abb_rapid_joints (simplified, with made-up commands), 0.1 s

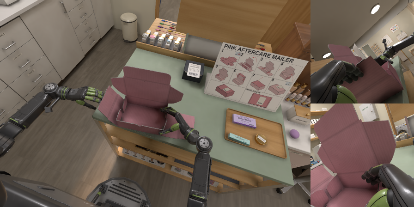R joints 13 24 -6 88 100 -60 -12, 486 -124 924, -12 91 -39, 93 24 27, 96, tips 15 -15 122, 21 100 125, 5 99 125, -7 98 120, -29 100 105. L joints 19 42 -16 79 131 -75 -90, 454 204 930, 14 -75 -64, -12 63 -77, 81, tips 15 0 124, 21 -96 126, 4 -96 125, -13 -98 122, -28 -98 106. Torso joints 456. Base. Camera 146 -167 1580, 54 13 -83, 32 -95 5
T_ROB_R: MoveAbsJ [12.8,23.9,-5.6,87.8,99.5,-59.7,-12.1], v10, fine, tool0;
T_ROB_R: g_MoveTo 96.0;
T_ROB_R: Set_thumb [15.3,-15.0,121.7];
T_ROB_R: Set_index [20.8,99.9,125.5];
T_ROB_R: Set_middle [5.5,99.3,125.1];
T_ROB_R: Set_ring [-6.7,97.8,120.5];
T_ROB_R: Set_little [-29.0,99.7,104.8];
T_ROB_L: MoveAbsJ [18.6,42.0,-16.4,79.0,131.4,-74.6,-89.7], v10, fine, tool0;
T_ROB_L: g_MoveTo 81.4;
T_ROB_L: Set_thumb [14.9,0.4,124.4];
T_ROB_L: Set_index [21.0,-95.8,125.8];
T_ROB_L: Set_middle [3.8,-96.2,124.8];
T_ROB_L: Set_ring [-12.7,-97.9,122.0];
T_ROB_L: Set_little [-27.9,-98.1,105.6];
Set_torso [455.7];
Set_base [0.0,0.0,0.0];

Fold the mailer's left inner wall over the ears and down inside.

T_ROB_R: MoveAbsJ [12.9,23.7,-5.7,87.5,99.6,-59.8,-11.3], v20, fine, tool0;
T_ROB_R: Set_thumb [14.9,-13.7,122.0];
T_ROB_R: Set_index [20.7,100.0,125.5];
T_ROB_R: Set_middle [4.1,98.6,125.2];
T_ROB_R: Set_ring [-12.6,94.8,121.4];
T_ROB_R: Set_little [-27.6,95.7,106.5];
T_ROB_L: MoveAbsJ [20.0,41.2,-17.3,78.5,130.9,-75.1,-89.1], v60, fine, tool0;
T_ROB_L: g_MoveTo 76.7;
T_ROB_L: Set_thumb [14.9,-1.8,124.3];
T_ROB_L: Set_index [21.0,-94.4,125.8];
T_ROB_L: Set_middle [3.8,-92.9,125.8];
T_ROB_L: Set_ring [-12.7,-91.3,122.0];
T_ROB_L: Set_little [-27.8,-93.8,107.7];
Set_base [-0.1,-0.1,0.0];
